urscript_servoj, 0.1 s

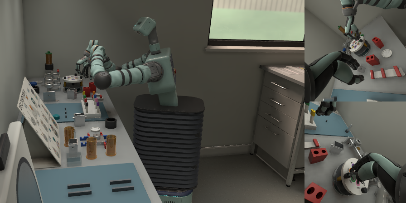R joints 70 21 -12 99 89 -130 53, 589 -66 131, 0 0 -100, 76 65 0, 0, tips 14 34 104, 18 44 104, 3 44 104. L joints 79 66 -39 126 103 -93 66, 492 116 159, 2 -2 -100, -78 62 -3, 26, tips 13 -20 105, 21 -59 106, 5 -58 105. Torso joints 140. Base. Camera -25 2100 713, 5 -95 -32, -99 -8 6
servoj([1.2173, 0.3744, -0.2101, 1.7311, 1.5555, -2.2620, 0.9205]) # right
rq_move(255) # right
set_thumb([0.014, 0.034, 0.104]) # right
set_index([0.018, 0.044, 0.104]) # right
set_middle([0.003, 0.044, 0.104]) # right
servoj([1.3862, 1.1538, -0.6844, 2.1990, 1.7916, -1.6197, 1.1450]) # left
rq_move(173) # left
set_thumb([0.013, -0.020, 0.105]) # left
set_index([0.021, -0.059, 0.106]) # left
set_middle([0.005, -0.058, 0.105]) # left
set_torso([0.140])
set_base([0.000, 0.000, 0.0000])

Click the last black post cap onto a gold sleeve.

servoj([1.2163, 0.3744, -0.2094, 1.7308, 1.5542, -2.2610, 0.9183]) # right
set_thumb([0.014, 0.036, 0.104]) # right
set_index([0.018, 0.043, 0.104]) # right
servoj([1.2287, 1.3320, -0.5417, 2.2804, 1.8978, -1.5409, 0.9810]) # left
set_thumb([0.012, -0.020, 0.105]) # left
set_index([0.020, -0.060, 0.106]) # left
set_base([0.000, 0.000, -0.0004])
